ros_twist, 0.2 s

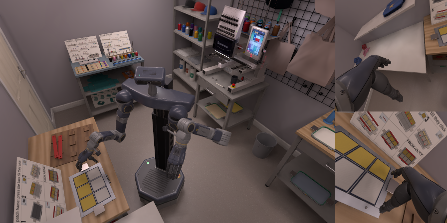R 483 -292 54, 0 0 -100, 85 -52 0, 96, tips 15 -12 123, 24 106 124, 6 104 126, -10 40 66, -21 39 59. L 409 324 343, 0 0 -100, -100 0 0, 96, tips 15 12 123, 21 -106 124, 4 -106 125, -12 -107 122, -28 -104 102. Base. Camera 922 538 1203, -68 -33 -65, -43 90 0

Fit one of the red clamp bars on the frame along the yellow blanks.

right_twist: {linear: {x: 0.000, y: 0.000, z: 0.000}, angular: {x: 0.00, y: 0.00, z: 0.00}}
right_gripper: {position: 0.096}
right_thumb: {thumb_x: 0.000, thumb_y: 0.000, thumb_z: 0.000}
right_index: {index_x: 0.000, index_y: 0.000, index_z: 0.000}
right_middle: {middle_x: -0.001, middle_y: 0.007, middle_z: -0.001}
right_ring: {ring_x: 0.000, ring_y: 0.000, ring_z: 0.000}
right_little: {little_x: 0.000, little_y: 0.000, little_z: 0.000}
left_twist: {linear: {x: 0.000, y: 0.000, z: 0.000}, angular: {x: 0.00, y: 0.00, z: 0.00}}
left_gripper: {position: 0.096}
left_thumb: {thumb_x: 0.000, thumb_y: 0.000, thumb_z: 0.000}
left_index: {index_x: 0.000, index_y: 0.000, index_z: 0.000}
left_middle: {middle_x: 0.000, middle_y: 0.000, middle_z: 0.000}
left_ring: {ring_x: 0.000, ring_y: 0.000, ring_z: 0.000}
left_little: {little_x: 0.000, little_y: 0.000, little_z: 0.000}
cmd_vel: {linear: {x: 0.000, y: 0.000}, angular: {z: 0.00}}
